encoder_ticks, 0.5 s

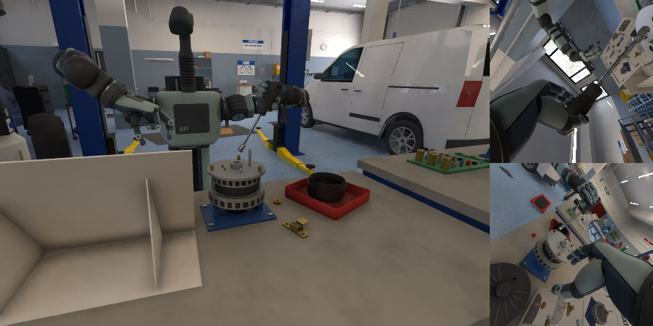R joints 135 35 43 77 8 -62 -83, 551 -139 242, 3 21 -98, 11 97 22, 53, tips 13 7 104, 20 72 105, 6 72 106, -8 34 55. L joints 130 78 58 120 -9 -12 -149, 524 178 334, 94 -33 -6, 29 89 -35, 25, tips 15 -17 105, 16 -55 105, 3 -54 105, -11 -53 101. Torso joints 620. Base. Camera 1192 -116 384, -90 30 -33, 31 95 1
3582,2445,2534,2919,2144,1342,1100,53,13,7,104,20,72,105,6,72,106,-8,34,55,3530,2931,2706,3418,1941,1913,357,25,15,-17,105,16,-55,105,3,-54,105,-11,-53,101,620,0,0,2048

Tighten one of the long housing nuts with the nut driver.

3582,2445,2534,2919,2144,1342,1100,53,13,7,104,20,73,105,5,72,105,-9,34,55,3529,2926,2706,3414,1938,1914,358,10,17,-52,92,17,-36,98,4,-46,102,-10,-50,101,620,0,0,2048
